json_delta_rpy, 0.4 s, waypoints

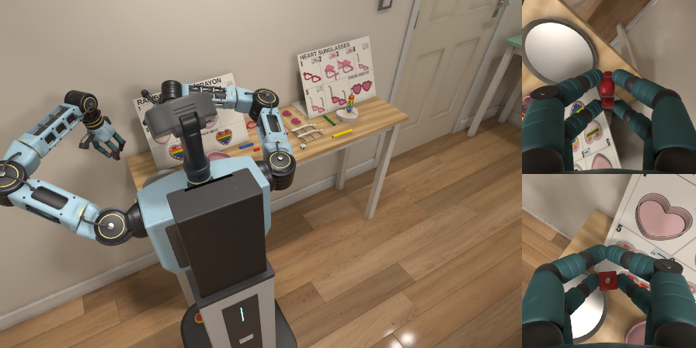R 533 51 227, 56 34 -76, 59 -80 8, 0, tips 19 -8 127, 19 4 126, -19 14 130, -19 -17 131. L 470 211 203, 13 -12 -98, 69 72 0, 8, tips 19 10 131, 19 -14 131, -19 -13 130, -19 11 130. Base. Camera -585 95 923, 68 -28 -68, -42 -91 -4

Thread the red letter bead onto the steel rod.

{"right": {"position": {"x": 0.5, "y": -0.5, "z": -0.2}, "thumb": {"thumb_x": 0.0, "thumb_y": 4.2, "thumb_z": -1.9}, "index": {"index_x": 0.0, "index_y": -6.3, "index_z": -3.6}, "middle": {"middle_x": 0.0, "middle_y": -20.0, "middle_z": -9.1}, "ring": {"ring_x": 0.0, "ring_y": 21.0, "ring_z": -10.0}}, "left": {"position": {"x": 0.4, "y": -0.4, "z": 0.0}, "grip": 0.00, "thumb": {"thumb_x": 0.3, "thumb_y": -9.8, "thumb_z": -4.4}, "index": {"index_x": 0.0, "index_y": 17.9, "index_z": -8.0}, "middle": {"middle_x": 0.0, "middle_y": 16.1, "middle_z": -7.8}, "ring": {"ring_x": 0.0, "ring_y": -16.1, "ring_z": -8.0}}, "base": {"forward": 1.4, "left": -15.8, "turn_left": -0.4}}
